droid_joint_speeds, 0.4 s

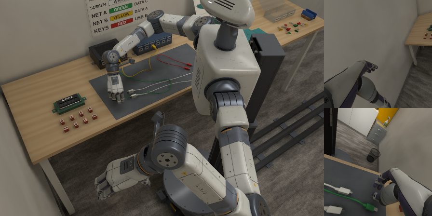R joints 59 52 -80 95 -75 61 109, 470 -182 47, 0 0 -100, -19 98 0, 11, tips 15 34 124, 24 59 125, 6 60 125, -10 40 66, -21 39 59. L joints -4 81 50 112 87 -101 16, 397 483 429, 0 0 -100, -100 0 0, 96, tips 15 12 123, 21 -106 124, 4 -106 125, -13 -107 122, -28 -104 102. Torso joints 712. Base. Camera 344 806 1097, -7 -66 -75, -100 5 4

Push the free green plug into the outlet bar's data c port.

[0.08, -0.07, -0.11, -0.17, -0.15, 0.15, -0.16, 0.89, 0.000, 0.000, 0.000, 0.000, 0.000, 0.000, 0.000, 0.000, 0.000, 0.000, 0.000, 0.000, 0.000, 0.000, 0.000, 0.00, 0.00, 0.00, 0.00, 0.00, 0.00, -0.01, 0.00, 0.000, 0.000, 0.000, 0.000, 0.000, 0.000, 0.000, 0.000, 0.000, 0.000, 0.000, 0.000, 0.000, 0.000, 0.000, 0.000, 0.000, 0.000, 0.000]
